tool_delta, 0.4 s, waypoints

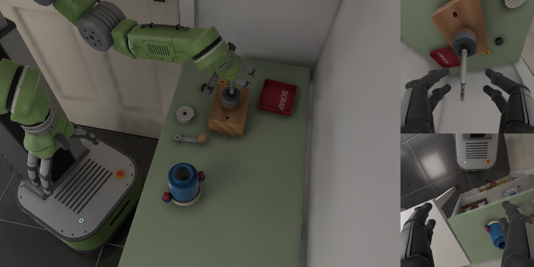R -302 682 364, 0 100 0, 53 0 85, 126, tips 18 -74 147, 18 74 147, -18 74 147, -18 -74 147. L 94 727 671, 33 82 47, -82 0 57, 66, tips 18 41 147, 18 -41 147, -18 -41 147, -18 41 147. Base. Camera 918, 0 84 54, 100 0 0

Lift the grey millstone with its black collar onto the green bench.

R500500500500500500500 L541494545501496501501t500500500i500500500m500500500r500501500 B500500500
